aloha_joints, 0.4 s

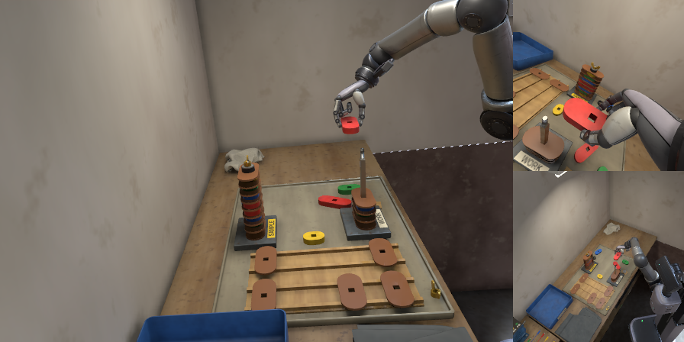R joints 153 -1 -87 119 78 -68 -69, 288 -460 277, 29 28 -91, 71 -70 1, 24, tips 13 14 104, 12 64 105, 5 38 53, -8 36 47. Torso joints 734. Base. Camera 1145 277 622, -55 -75 -38, -77 62 -11
[2.673, -0.025, -1.526, 2.082, 1.356, -1.192, -1.202, 0.30, 0.013, 0.014, 0.104, 0.012, 0.064, 0.105, 0.005, 0.038, 0.053, -0.008, 0.036, 0.047, 0.734, 0.000, 0.000, 0.000]

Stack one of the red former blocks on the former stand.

[2.674, -0.014, -1.527, 2.075, 1.356, -1.193, -1.204, 0.11, 0.014, 0.026, 0.102, 0.014, 0.052, 0.103, 0.005, 0.037, 0.053, -0.008, 0.035, 0.047, 0.734, 0.013, 0.052, 0.055]
